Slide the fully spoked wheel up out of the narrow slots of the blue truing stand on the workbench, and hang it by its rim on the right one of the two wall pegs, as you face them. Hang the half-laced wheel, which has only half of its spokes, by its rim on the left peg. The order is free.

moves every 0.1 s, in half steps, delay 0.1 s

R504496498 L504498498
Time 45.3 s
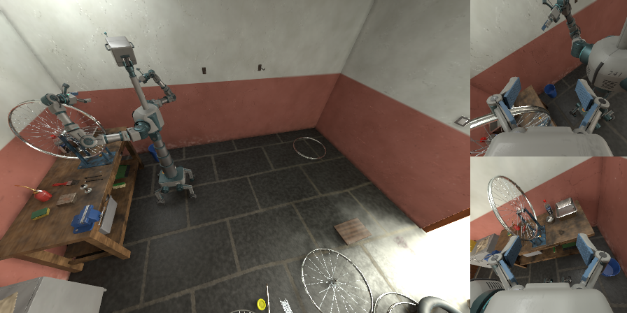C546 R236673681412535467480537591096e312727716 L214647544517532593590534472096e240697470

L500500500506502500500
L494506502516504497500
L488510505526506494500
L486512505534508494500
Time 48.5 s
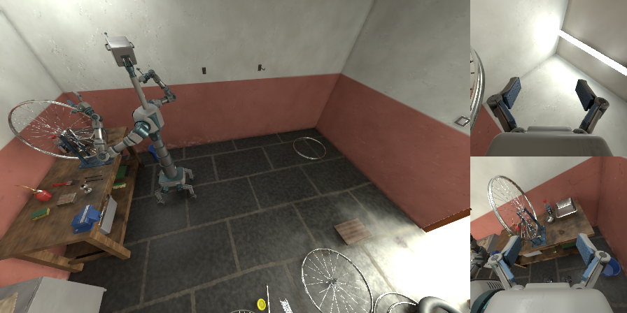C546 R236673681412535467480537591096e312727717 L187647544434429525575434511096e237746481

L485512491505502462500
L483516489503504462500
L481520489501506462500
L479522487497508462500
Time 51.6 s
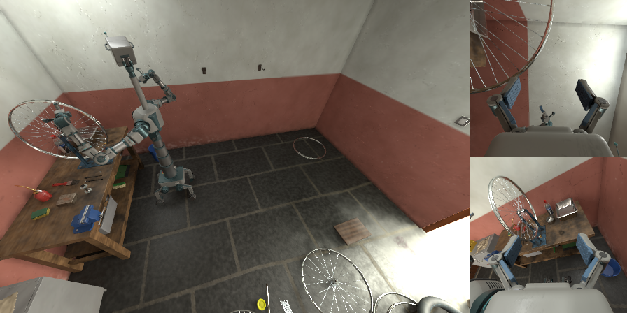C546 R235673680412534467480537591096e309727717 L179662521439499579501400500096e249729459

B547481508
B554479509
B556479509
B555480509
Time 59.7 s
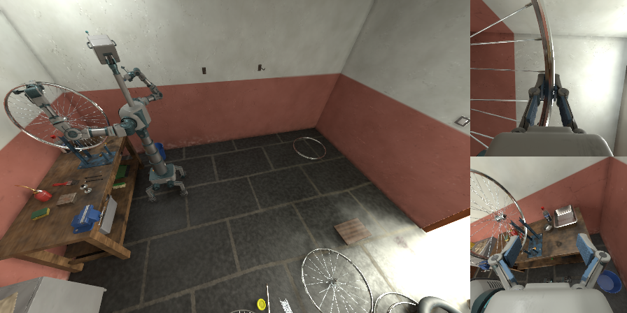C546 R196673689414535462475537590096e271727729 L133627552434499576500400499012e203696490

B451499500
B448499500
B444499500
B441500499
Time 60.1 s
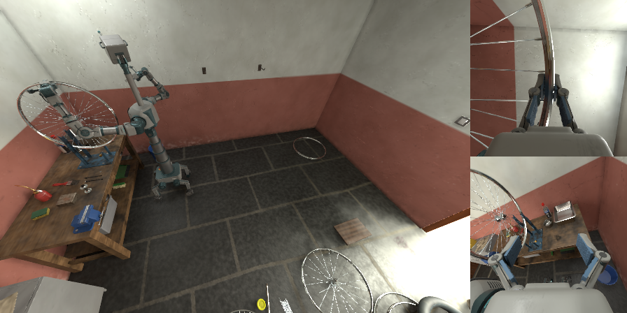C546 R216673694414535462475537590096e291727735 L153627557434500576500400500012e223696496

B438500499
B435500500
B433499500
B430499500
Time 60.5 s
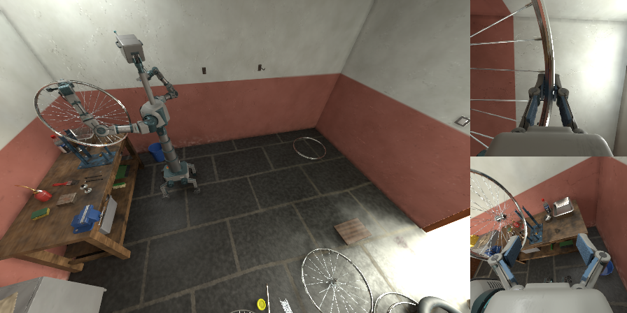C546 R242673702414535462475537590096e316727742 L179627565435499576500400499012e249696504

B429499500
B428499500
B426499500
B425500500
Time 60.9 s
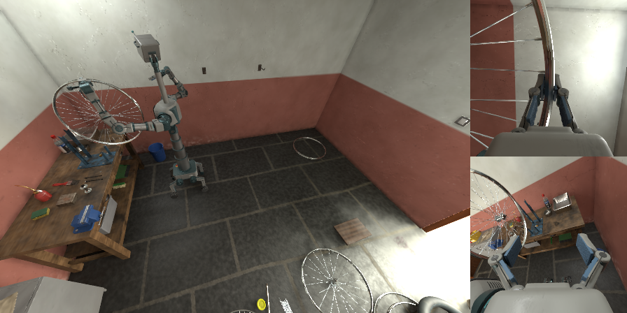C546 R272673711414535462475537590096e346727751 L208627574434500576500400499012e278696512

B425500500
B425499499
B425499499
B426500500
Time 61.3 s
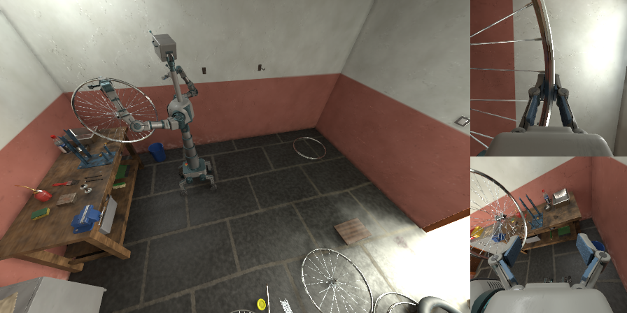C546 R304673720414535462476537590096e378727760 L240627583435499576500400499012e310696521

B427500500
B429499500
B431499500
L504492500498500502500 B433499500
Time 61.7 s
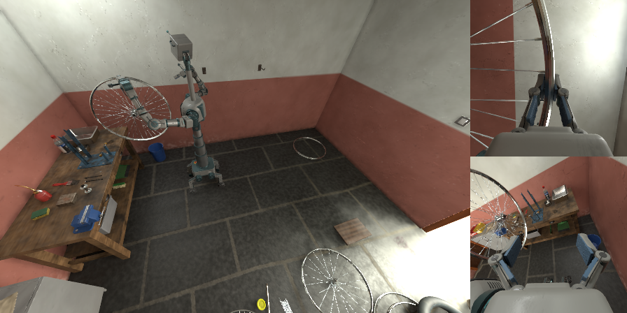C546 R331673727414535462476537590096e408727768 L267627591435499576500400499012e340696530

B435499500
B437499500
B441500500
B444500500
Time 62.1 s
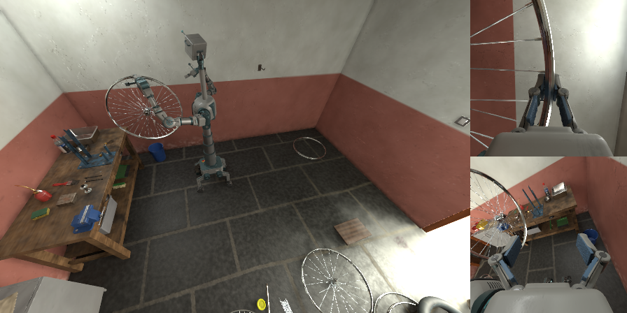C546 R362673737414535462476537590096e436727776 L298627600435499576501400500012e368696538

B448500499
B452500499
B456500500
B460499500
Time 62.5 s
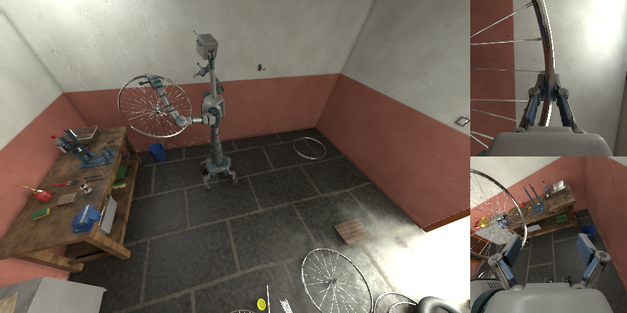C546 R385673743414535462476537590096e458727782 L320627606435500576500400500012e390696545

B464499500
B469499500
B474500500
B478500500
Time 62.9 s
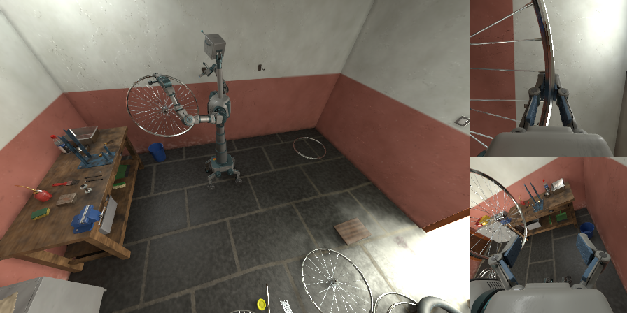C546 R400673747414535462476537590096e473727787 L335627611435499576500400500012e405696549

B483500500
B489500500
B494500500
hold
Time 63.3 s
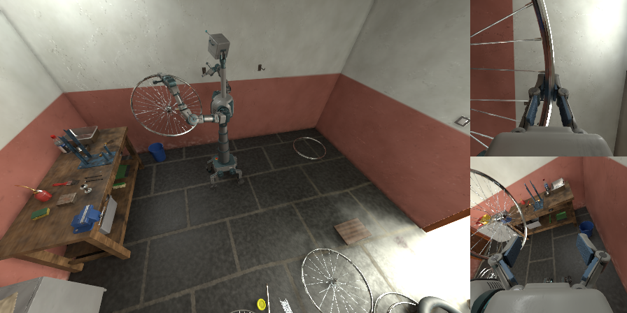C546 R407673749414534462476537590096e481727789 L343627613435499576500400500012e412696551

hold
L506492500
hold
hold
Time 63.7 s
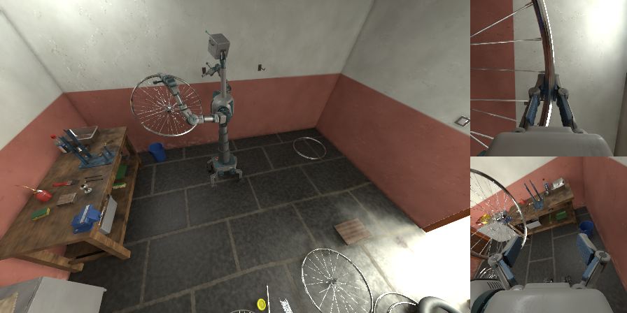C546 R407673749414535462476537590096e481727789 L343627613435499576501400500012e413696551

hold
hold
hold
L505500488500492502500
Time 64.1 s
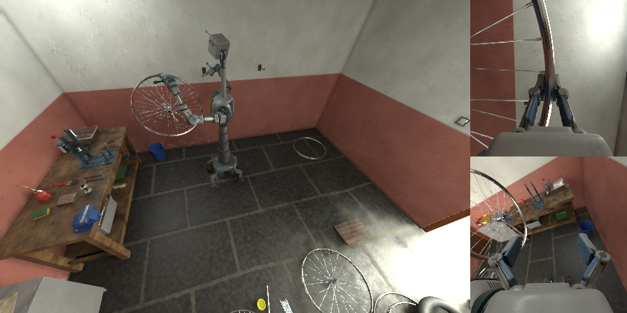C546 R407673750414535462476537590096e481727789 L343627613435500576500400500012e413696551

L504510476500482502500
L505520462498474500500
L507522451496468500500
L505526448496466500500
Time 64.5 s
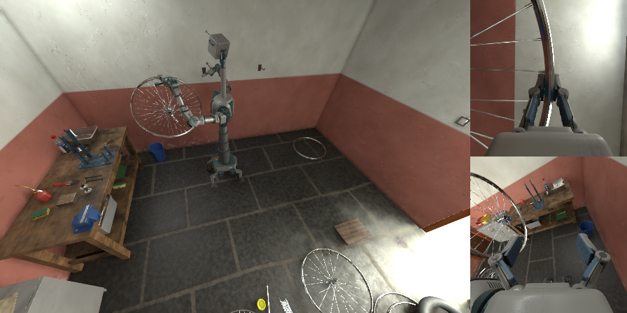C546 R407673750414535462476537590096e481727789 L342631609426499567500400499012e416699546

L505526448496466502500
L503528450498464500500
L503528452498464500500
L503530452498466500500
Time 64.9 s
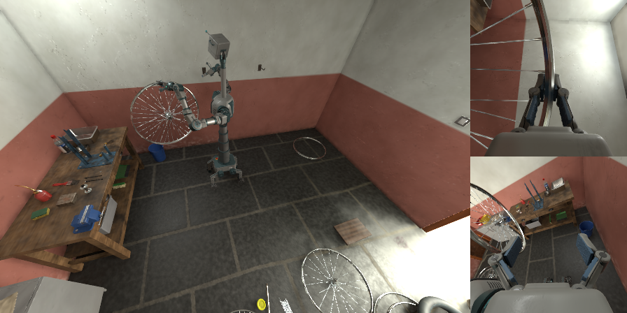C546 R407673749414535462476537590096e481727789 L342638597410499543501400500012e422702538

L503528450498464500500
L503528450498464500500
L505526450498464500500
L505528450498464500500
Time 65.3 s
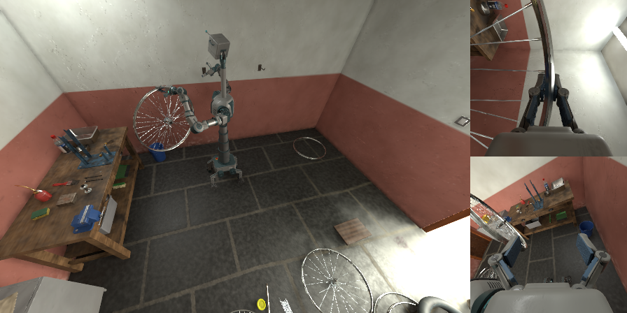C546 R407673749414535462476537590096e481727789 L341647586401499516501400500012e425706534

L503528450498464500500
L503528450498464498500
L505528450498464498500
L505528450498464500500
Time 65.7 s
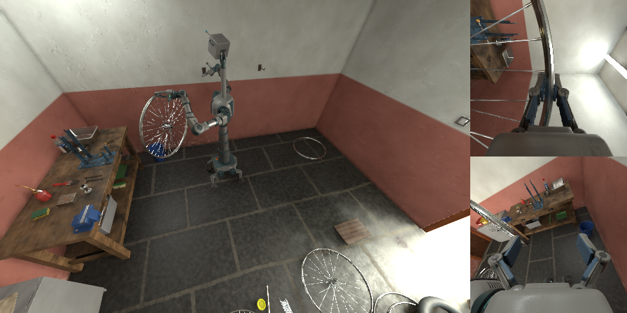C546 R407673749414535462476537590096e481727789 L340655575401499488501400500012e426708533

L505528450498462500500
L505528450500462500500
L505528452500464498500
L505526452500466498500
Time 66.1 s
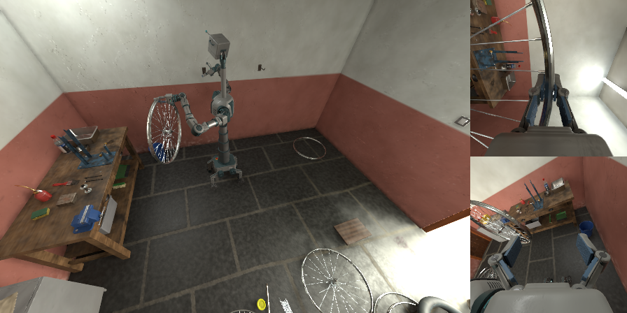C546 R407673749414535462476537590096e481727789 L340663564408498460502400500012e425711534

L505524456498466498500
L506518464498474498500
L506510476500482498500
L507500487
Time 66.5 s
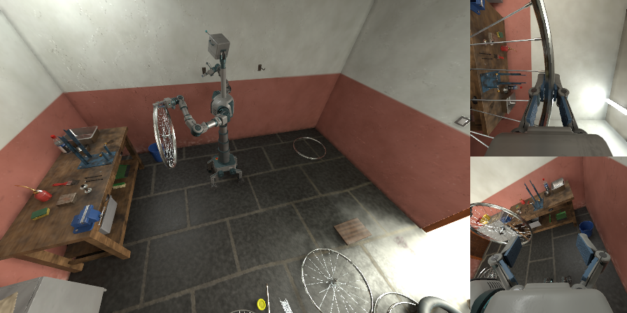C546 R407673749414535462476537590096e481727789 L339670555421499439501400501012e423713535

hold
hold
hold
L506492500498498500500
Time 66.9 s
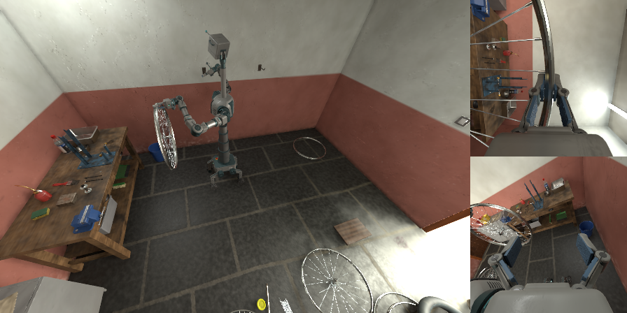C546 R407673749414535462476537590096e481727789 L339671553423500436500400500012e423713535

hold
B499499499
B496498497
B491496494
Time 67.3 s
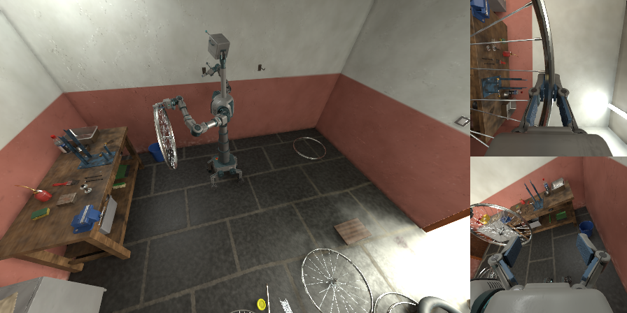C546 R407673749414535463476537590096e482727789 L339671553424499436500400500012e423713536

L508488505500500500500 B486494490
B481491487
B476489483
L509488509500500498500 B471488480
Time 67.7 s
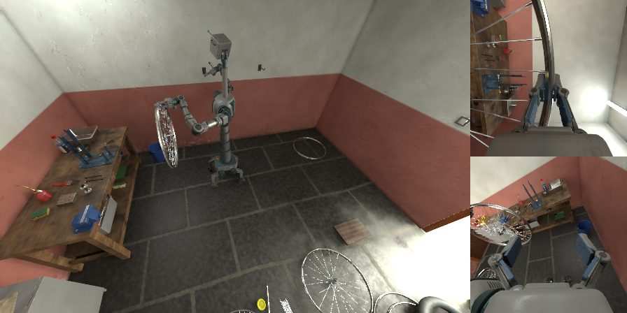C546 R415673754413535465478537590096e490727793 L341671560422499438501400500012e425713541

B467486477
B463484474
B459483471
B455481468
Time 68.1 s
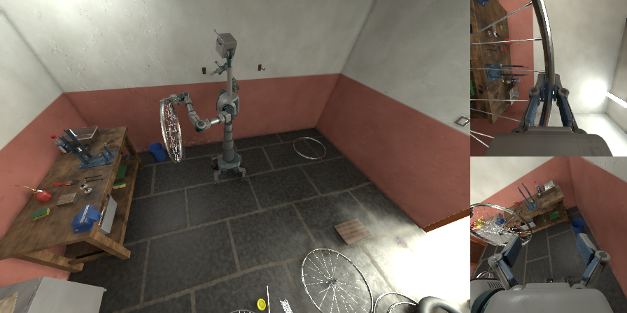C546 R434673768411535471485537592096e512727801 L347671579418500443500400500012e429713554

B451479466
B447478463
B444477461
B442476459
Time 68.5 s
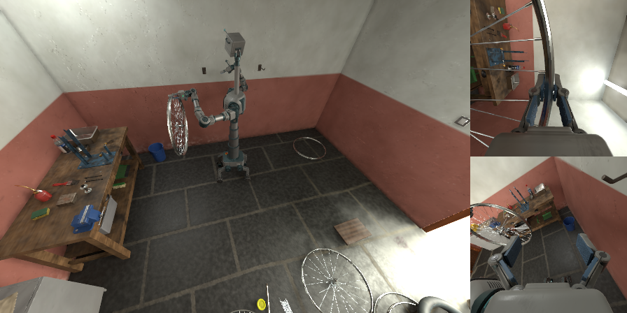C546 R464673785408535480494537593096e545727810 L358671606412500452500400500012e437713573

L508490501 B439475457
B437474456
B434473454
B434474454
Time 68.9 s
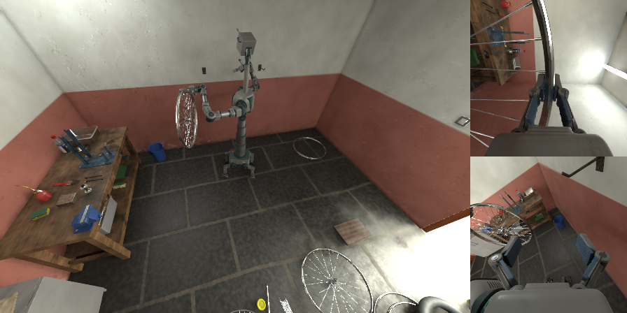C546 R504673803407535492506537593096e587727816 L376671639407500464500400500012e450713595

B433473453
B432472452
B431472451
B431473452
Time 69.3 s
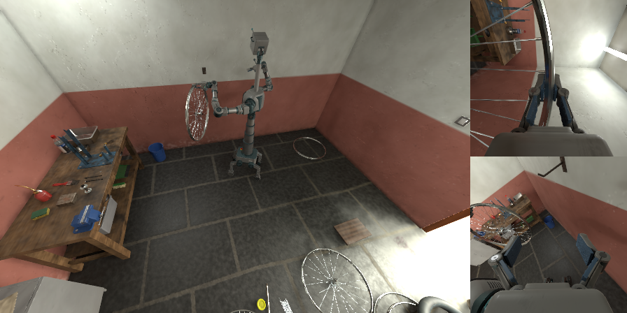C546 R550673815406535506519537591096e635727817 L400671672403501478500400500012e467713618

B431472452
B432472453
B433473453
B433473453
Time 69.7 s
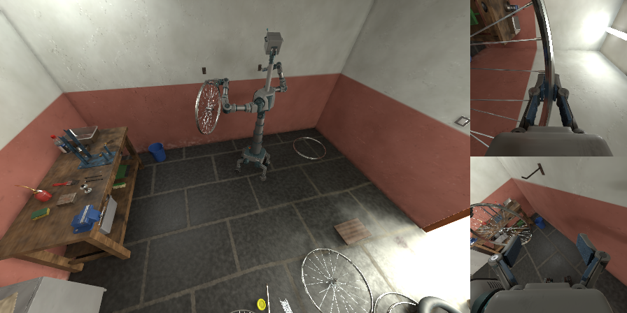C546 R599673821408535519532537587096e683727810 L430671701400500492500400499012e488713638

B436474455
B437474456
B441476458
B443476460
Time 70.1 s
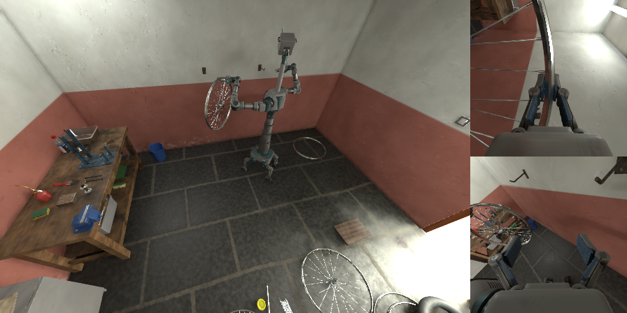C546 R646673820412535532544537582096e727727798 L462671724400500506500400499012e510713654

B446477462
B449479465
B453481467
B457482469
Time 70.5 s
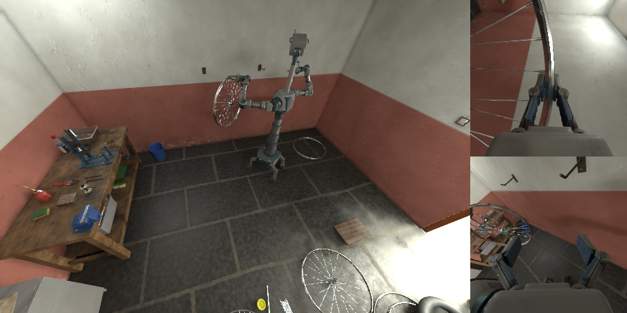C546 R685673814416535542553537576096e763726783 L491671741401500517500400499012e531713665

B460483472
L500492494498500502500 B464485475
B469486478
B473488481
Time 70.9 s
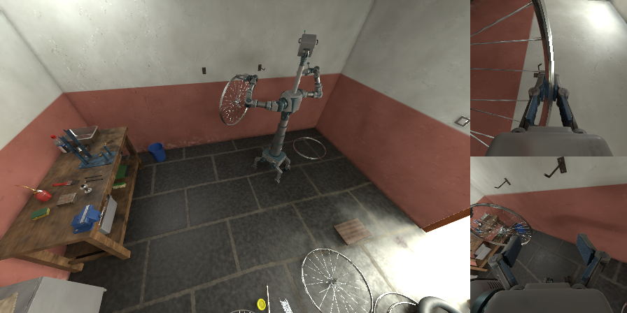C546 R710673808419535548559537572096e788726769 L511671749403500525500400500012e546713671

B478490484
B483493488
B488495492
B493497495
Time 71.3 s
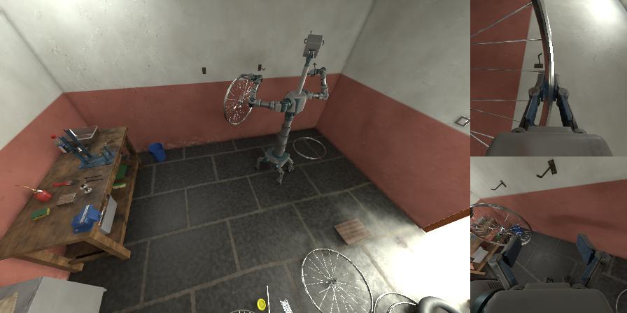C546 R728673802422535552563537569096e802727760 L526671754405500530500400500012e556713674

B497498496
B500494491
B501485479
B500474466
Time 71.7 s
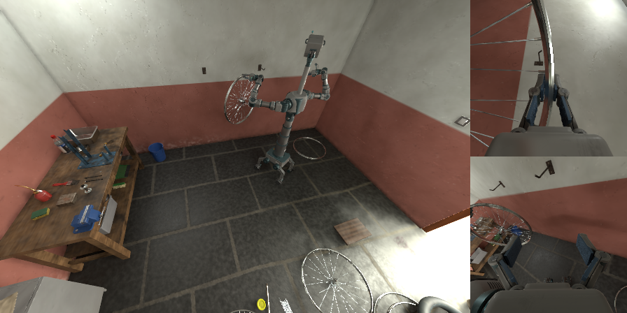C546 R732673800424535554564537567096e805726758 L529671757405500532500400501012e558713677

B499465453
B499458442
B499452434
B498448429
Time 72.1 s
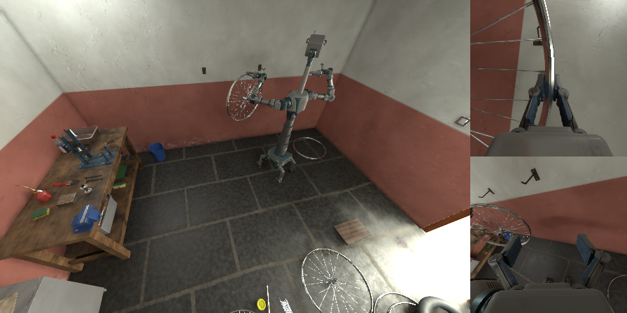C546 R750672801430535563572536560096e823728750 L543672780409499542501400501012e567712705

B497448426
B497449426
B497452430
B498456437
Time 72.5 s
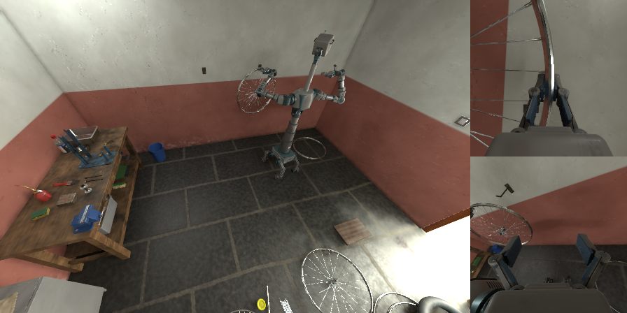C546 R797674801447535577583537540096e848727734 L591671832423499563500400499012e589713745

B499463447
B499470457
B499479470
B500489485
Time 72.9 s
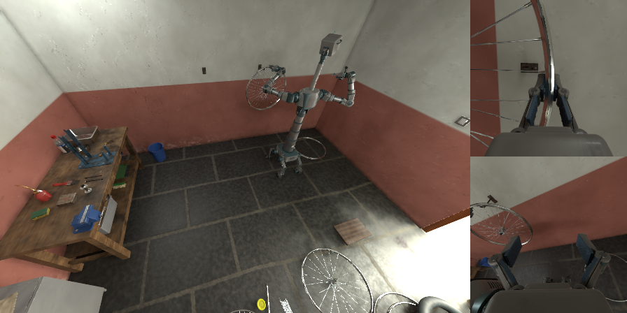C546 R825674792460535585589537526096e865726718 L628670856434500575500400500012e610713771

hold
L485494491
L489494493498500502500
hold
